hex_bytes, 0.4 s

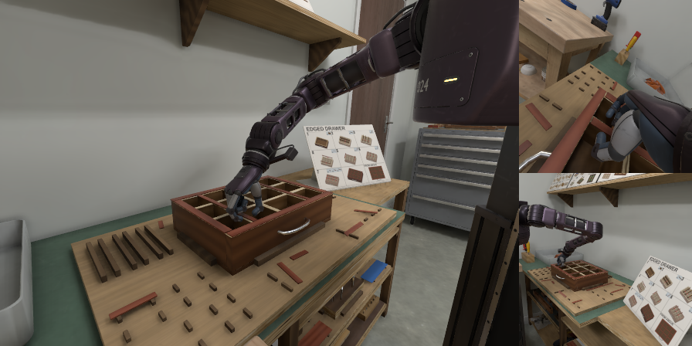R -24 224 471, 12 99 -12, -72 0 -69, 17, tips 14 19 90, 14 60 92, 5 36 63, -8 34 55, -18 32 50. Base. Camera 322, 0 25 97, 100 0 0

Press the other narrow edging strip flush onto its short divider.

7EE800848800800800CF38068277F68087E0801800800800800800800800800800800800800
